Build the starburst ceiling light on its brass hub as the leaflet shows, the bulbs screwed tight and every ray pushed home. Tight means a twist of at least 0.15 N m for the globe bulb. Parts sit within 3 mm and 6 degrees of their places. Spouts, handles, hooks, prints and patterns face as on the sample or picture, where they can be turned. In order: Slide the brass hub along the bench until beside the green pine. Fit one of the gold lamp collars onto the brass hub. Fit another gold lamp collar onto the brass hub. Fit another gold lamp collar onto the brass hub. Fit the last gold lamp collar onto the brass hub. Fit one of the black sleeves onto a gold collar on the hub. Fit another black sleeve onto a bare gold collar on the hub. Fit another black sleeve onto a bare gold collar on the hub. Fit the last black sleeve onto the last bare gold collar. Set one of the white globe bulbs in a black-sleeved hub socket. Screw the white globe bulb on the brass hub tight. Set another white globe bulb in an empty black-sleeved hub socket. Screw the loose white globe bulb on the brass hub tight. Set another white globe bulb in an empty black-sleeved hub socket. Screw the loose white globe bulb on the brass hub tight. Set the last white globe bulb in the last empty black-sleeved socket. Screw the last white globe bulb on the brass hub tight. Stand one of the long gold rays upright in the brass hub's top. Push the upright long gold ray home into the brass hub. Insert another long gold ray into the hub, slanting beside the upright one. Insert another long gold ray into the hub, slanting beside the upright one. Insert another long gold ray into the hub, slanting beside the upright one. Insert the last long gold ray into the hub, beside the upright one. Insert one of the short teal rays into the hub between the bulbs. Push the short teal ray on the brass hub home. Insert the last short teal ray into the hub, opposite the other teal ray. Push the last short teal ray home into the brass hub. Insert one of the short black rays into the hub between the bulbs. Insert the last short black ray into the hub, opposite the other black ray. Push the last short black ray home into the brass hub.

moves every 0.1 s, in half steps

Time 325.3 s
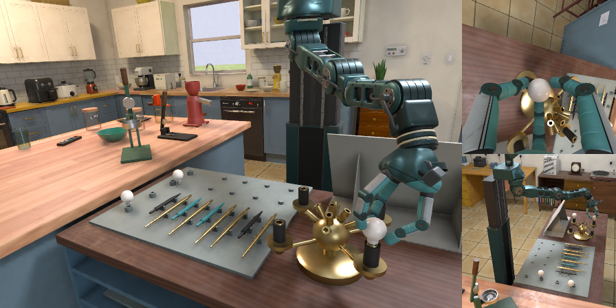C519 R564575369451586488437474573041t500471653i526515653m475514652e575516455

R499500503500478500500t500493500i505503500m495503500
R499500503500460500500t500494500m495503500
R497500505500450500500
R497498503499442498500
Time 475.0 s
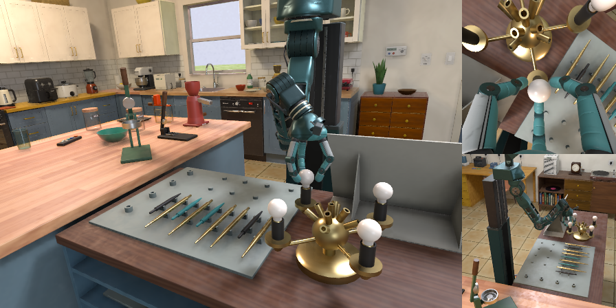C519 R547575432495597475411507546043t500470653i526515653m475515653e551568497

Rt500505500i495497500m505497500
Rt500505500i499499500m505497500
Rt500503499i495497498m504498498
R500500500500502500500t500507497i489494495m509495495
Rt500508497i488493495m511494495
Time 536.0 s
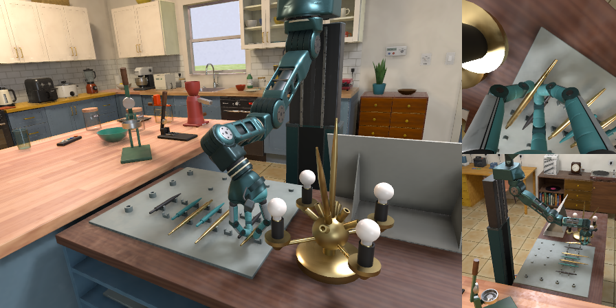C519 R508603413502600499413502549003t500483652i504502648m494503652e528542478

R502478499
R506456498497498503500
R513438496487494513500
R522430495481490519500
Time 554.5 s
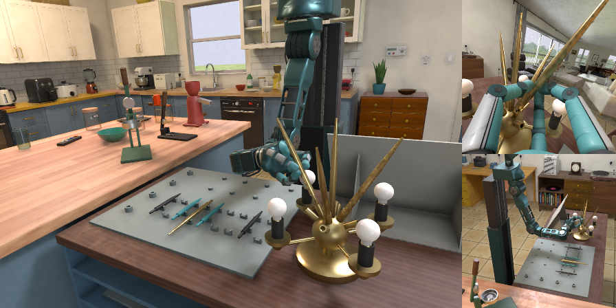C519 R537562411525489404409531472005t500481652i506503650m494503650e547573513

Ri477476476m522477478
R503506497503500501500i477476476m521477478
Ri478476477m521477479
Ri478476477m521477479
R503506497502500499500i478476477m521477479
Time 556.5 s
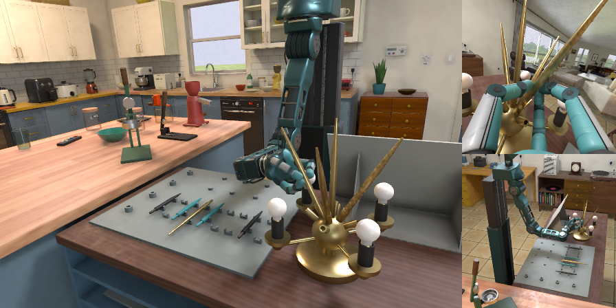C519 R539567410525489404409531473007t500479652i507504651m494503650e548574512

R500500500t500499500
Rt500499500i501501500m499501500
Rt500499499i502501500m498501500
R503500501t500496499i506504500m493504500
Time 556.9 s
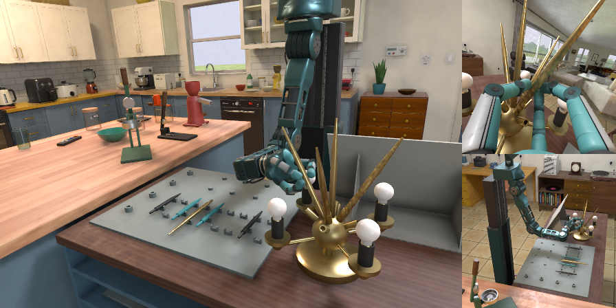C519 R539567410525489404409531473012t500476652i509505651m492505650e548574513

Rt500494500i511507501m487508502
R503500501t500496500m485509502
R498504513t500500501m492505502
R494506527t500503501i503502501m498501501
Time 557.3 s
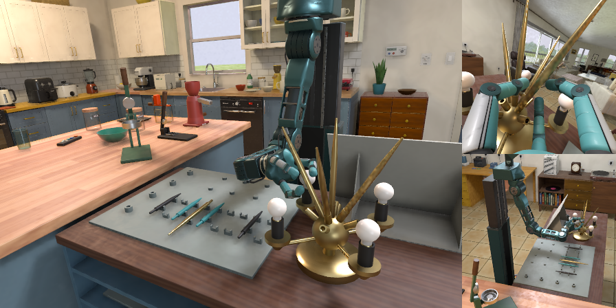C519 R539567411525489404409531473033t500472652i519511652m479512652e549574514

R482502542504500499500t500504501
R469488548508502498500t500503500
R452460541517502494500
R438434529528504489500
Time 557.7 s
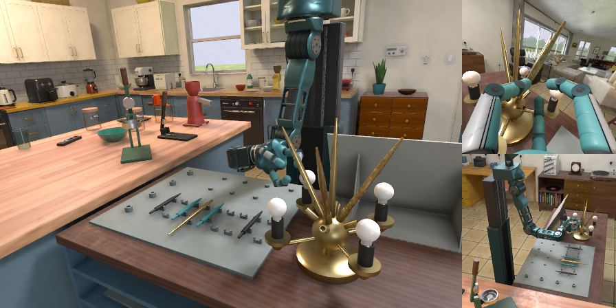C519 R533565420524495403409535476031t500476653i520512652m479512652e549575519

R427428520537510486500
R423444517543516484500
R424482512545520483500
R425522510548526484500
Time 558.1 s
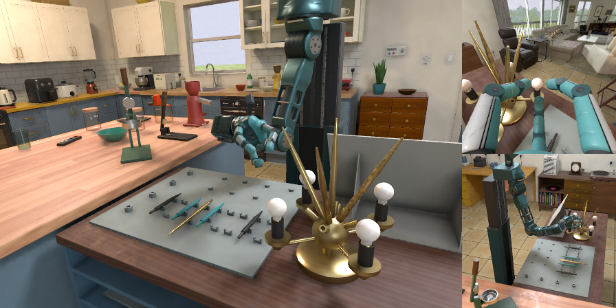C519 R515556424513526404413550502031t500476653i520512652m480512652e542573517

R427550507548528486500
R427560507548528486500
R427556509548530484500
R428546511546532485500
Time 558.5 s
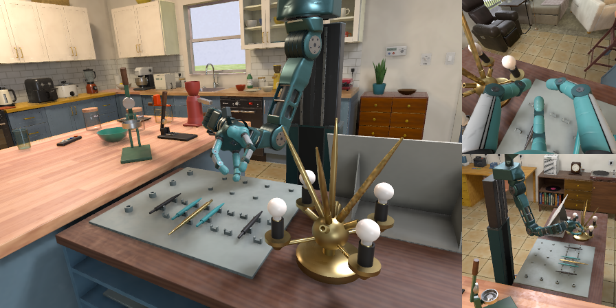C519 R499568426498557418423552537031t500476652i520512652m480512652e536571515

R432538512545532483500
R434536511545532483500
R437536512546532485500
R439540512546532485500
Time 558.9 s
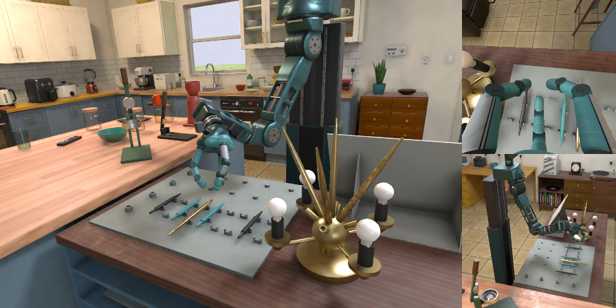C519 R484577429490581442441542569031t500476652i520512652m480512652e529566510

R443542512544534486500
R446544514544536486500
R446544515544536488500
R449544517542536488500
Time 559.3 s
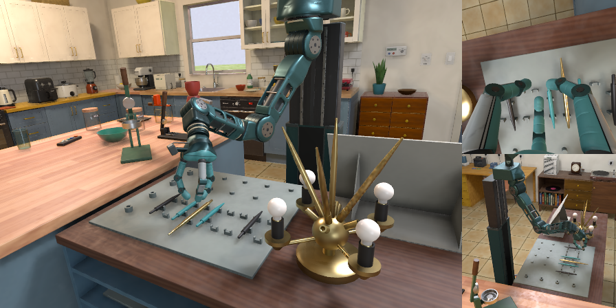C519 R472587433489596474466521592031t500476652i520512652m480512652e523559503

R453544517541538489500
R456544521541538489500
R463546521539534489500
R471550520534530493500
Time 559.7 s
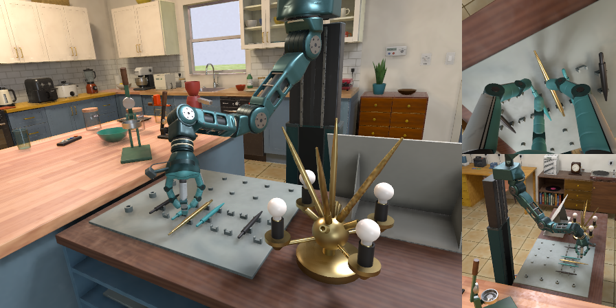C519 R464597438495600505492495600031t500476652i520512652m480512652e516549496

R482548514522520497500
R492542509510510499500
R499526503
hold
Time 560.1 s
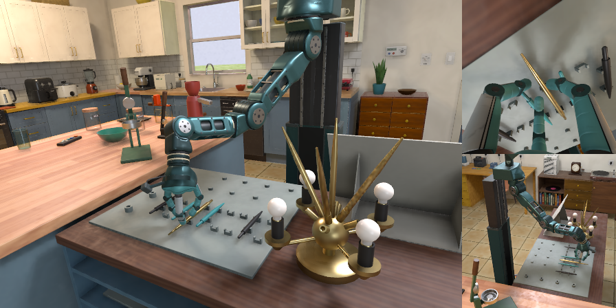C519 R462604440497599513499487599031t500476652i520512652m480512652e514545493

R500500500
hold
hold
R500506500
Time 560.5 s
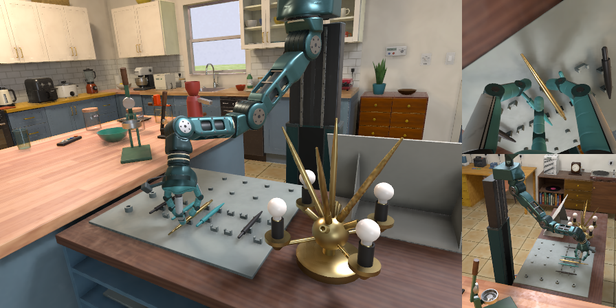C519 R462604440497599512499488599031t500476652i520512652m480512652e515545493

R500514500
R500522500
R500524500
R499522498
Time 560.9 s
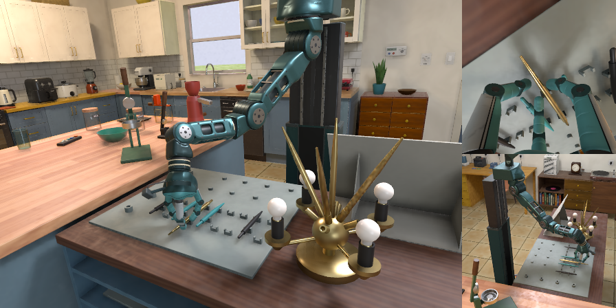C519 R462608440497599512499488599031t500476652i520512652m480512652e514545493

R499516498
R500514500
hold
hold
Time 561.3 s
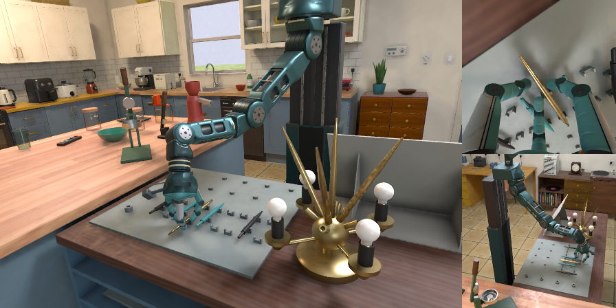C519 R462608440497599512499488599031t500476652i520512652m479512651e514544492

R499500498
R499486498498500501500m500500502
R499476498
R501472502m500500501
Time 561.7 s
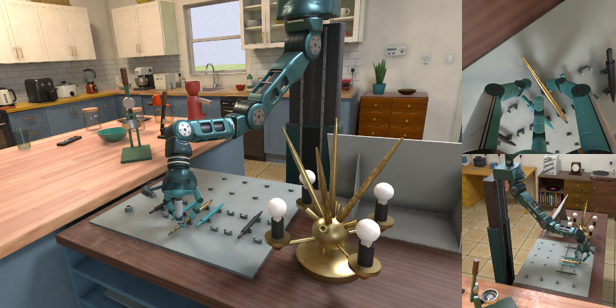C519 R462605440497599512499488599031t500476652i520512652m479512653e515545493

R501480504m500500499
hold
R500500500
hold
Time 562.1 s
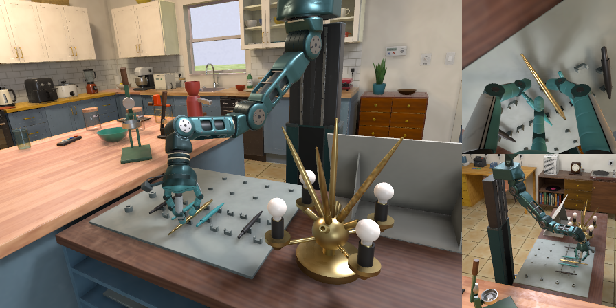C519 R462604440496599511499488599031t500476652i520512652m479512652e515545493

hold
hold
R499498496
R497500490
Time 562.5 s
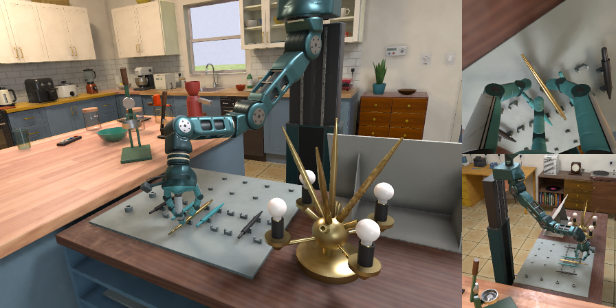C519 R462604440497599512499488599031t500476652i520512652m479512652e514545493

hold
hold
hold
hold
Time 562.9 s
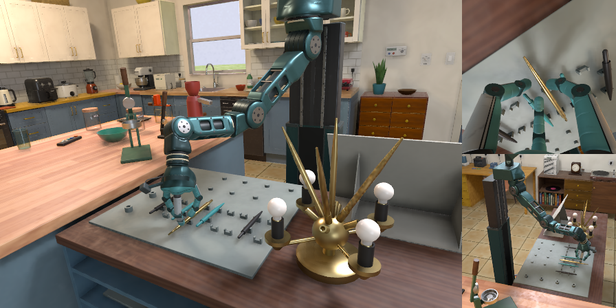C519 R462604439497599512499488599031t500476652i520512652m479512652e514544492

R500506500
R500514500
R500522500
R500526500499502498500
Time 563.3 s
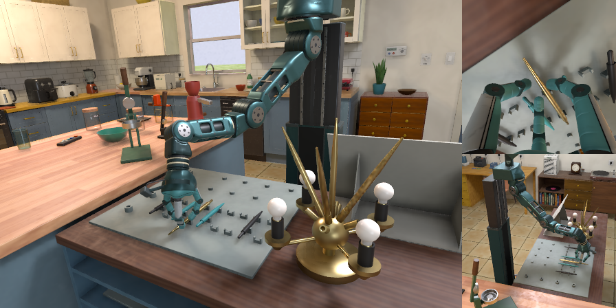C519 R462607439497599512499488599031t500476652i520512652m479512652e514544492

R500522500
R498516501
hold
hold
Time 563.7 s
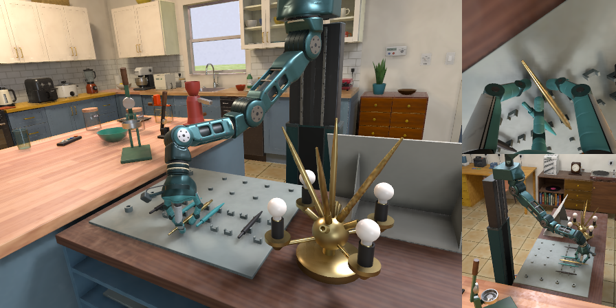C519 R462610439498599511499489599031t500476652i520512652m479512652e513543492

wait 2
Rt500503500i498499500m502499500
Rt500505500i496498500m504498500
Rt500505500
R502500499t500505500i496498500m504498500
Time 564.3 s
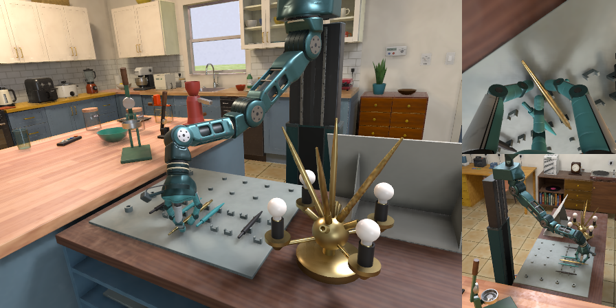C519 R462610439497599511499489599023t500481652i517510652m482510652e513543492

Rt500505500i496498500m504498500
Rt500505500i496498500m504498500
Rt500505500i498499500m504498500
R502500499500498500500t500501500i500500499m504497500
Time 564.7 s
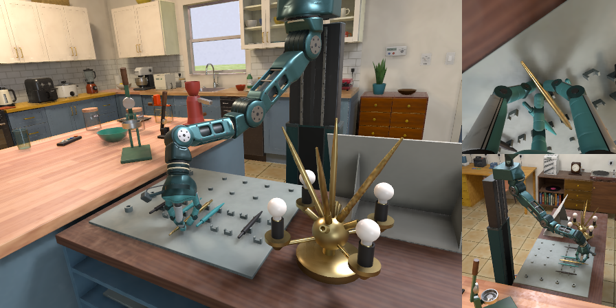C519 R462610439497599511499489599015t500486653i515509653m486508653e513543492

Rt500499500m505497500
Rm505497499
Rm506497500
R500498500i499500500m506497499
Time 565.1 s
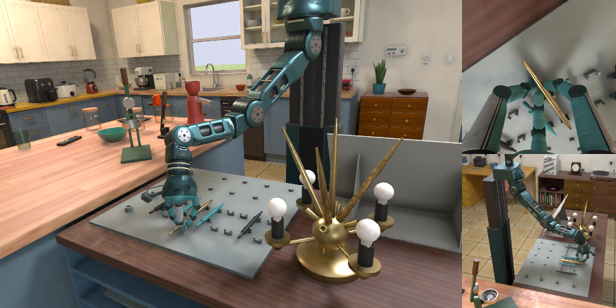C519 R462610439497599511499489599014t500485653i517510653m490506654e513543492

R500490500m506496499
R501478502500502500500t500508497i491495496m510494494
R501470502t500520489i475485484m524486481
R500470500t500529480i463479469m535480465
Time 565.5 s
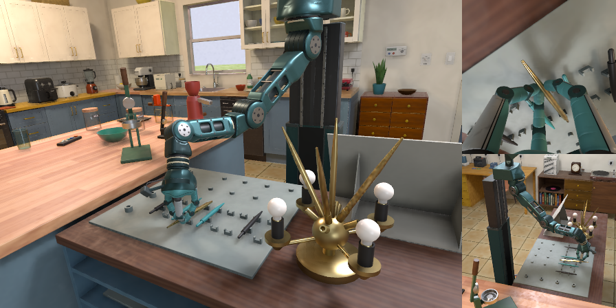C519 R462605439497599511499489599004t500493649i516509652m494503652e514544492

R500480500t500526480i461477465m536479462
hold
Rt500524482
hold
hold
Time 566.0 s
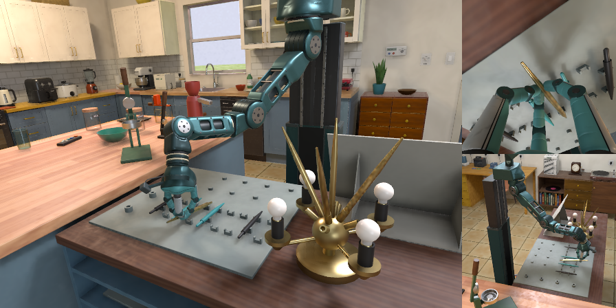C519 R462604439497599511499489599003t500495648i515509652m495503651e514544492

R499502498504500499500
R499508496507500496500
R498516494511500494500
R499518496511500494500
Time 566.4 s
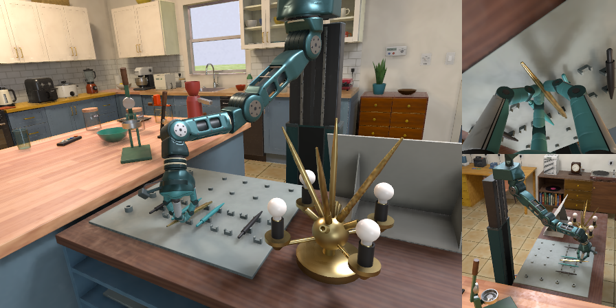C519 R462606438501599517499483599003t500495648i515509652m495503651e511538489

R499518498
R500518500
R501516502
R501510502
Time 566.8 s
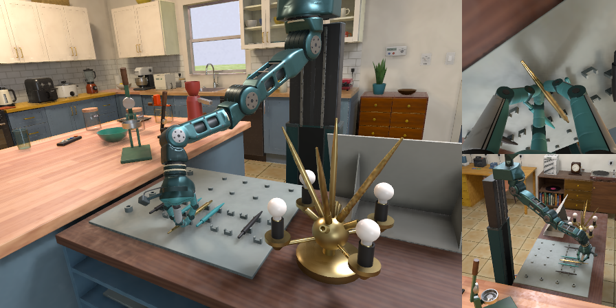C519 R462610439501598519499481598003t500495648i515509652m495503651e509531487

R500506500
hold
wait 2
Rt500520485i464479470m532481468
Rt500506495i479488486m516491486
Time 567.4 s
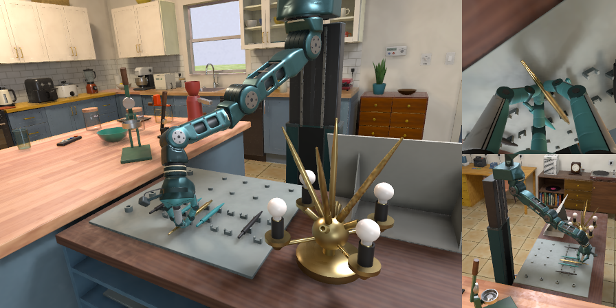C519 R462610438501598519499481598003t500495648i515509652m495503651e509531486

Rt500488503i498499498m494504499
Rt500482504i505503500m485509501
Ri506503500m484509502
Rt500491502i506503501m486508502
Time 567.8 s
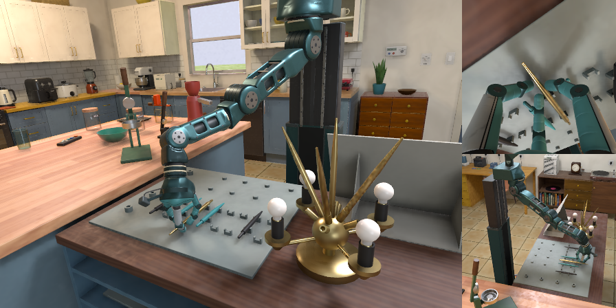C519 R462610438501598518499482598025t500479652i519511652m483510651e509531486

Ri502501501m495503501
R500498500m500500501
R500486500t500501500m502499500
R500472500t500501500
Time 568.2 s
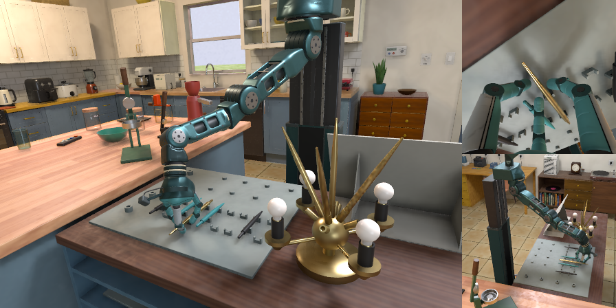C519 R462609438501598518499482598032t500476652i521512653m478513653e509532487

R501452502500496500500
R501440502501490502500
R496454501499472504500
R494474500497454505500
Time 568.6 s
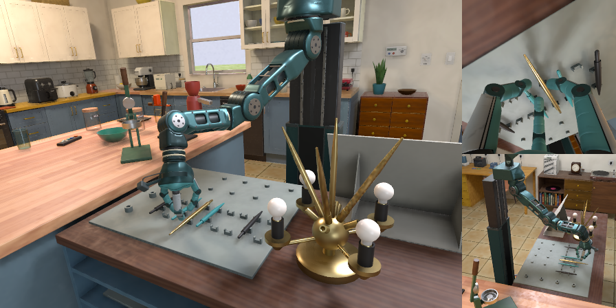C519 R461599438498598518490482598031t500477652i521512653m479512652e511536488

R494488502496444508500
R497494503496442508500
R497498505496444508500
R497500505494444508500
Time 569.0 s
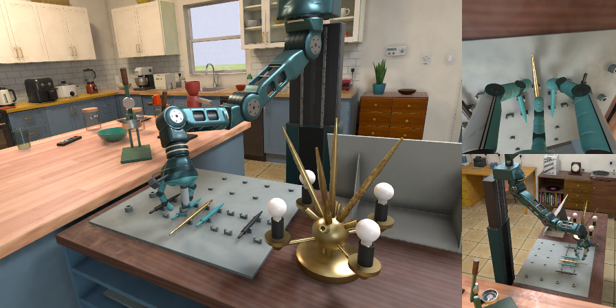C519 R460597439487598513456483588031t500477652i521512653m479512652e510537490

R497502505494442508500
R496504506494442508500
R498506507494446508500
R502512508494454508500
